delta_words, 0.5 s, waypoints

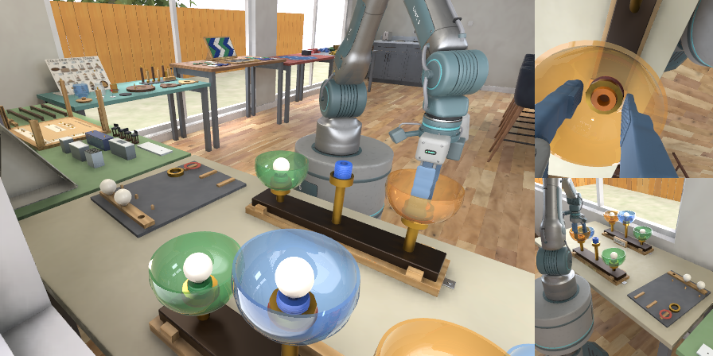R 327 322 574, 4 100 4, 56 -6 83, 61. Base. Camera 484, 0 44 90, 100 -1 0

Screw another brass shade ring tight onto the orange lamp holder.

R left 27 down 4 away 1 ccw 56 tipleft 1 B500500500
